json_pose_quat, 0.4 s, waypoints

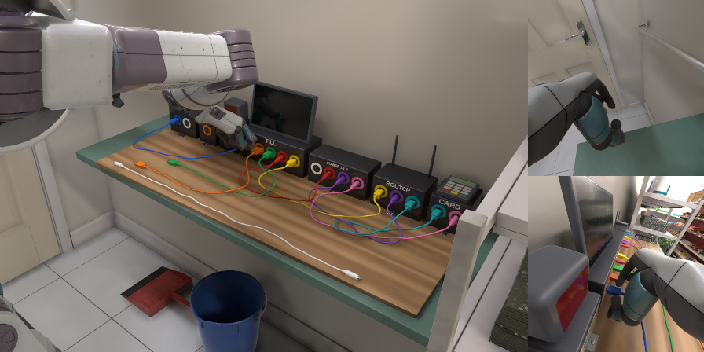R 740 41 58, 34 -18 -92, -2 -98 18, 12, tips 23 35 133, 26 78 135, 9 56 80. L 623 533 111, 27 5 -96, 12 -99 -2, 15, tips 24 -33 133, 26 -84 135, 9 -54 93. Base. Camera -224 -839 730, 66 55 -51, 64 -77 0
{"right": {"position": [0.740, 0.041, 0.058], "rotation": [0.092, 0.980, 0.007, 0.174], "gripper": 0.012, "thumb": [0.023, 0.035, 0.133], "index": [0.026, 0.078, 0.135], "middle": [0.009, 0.056, 0.080]}, "left": {"position": [0.623, 0.533, 0.111], "rotation": [0.017, -0.988, -0.060, -0.140], "gripper": 0.015, "thumb": [0.024, -0.033, 0.133], "index": [0.026, -0.084, 0.135], "middle": [0.009, -0.054, 0.093]}, "base": [0.000, 0.000, 0.000]}

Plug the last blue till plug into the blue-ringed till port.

{"right": {"position": [0.725, 0.041, 0.053], "rotation": [0.125, 0.976, 0.012, 0.176], "thumb": [0.024, 0.035, 0.133], "index": [0.026, 0.081, 0.135], "middle": [0.009, 0.055, 0.091]}, "left": {"position": [0.622, 0.533, 0.110], "rotation": [0.017, -0.988, -0.060, -0.139]}}
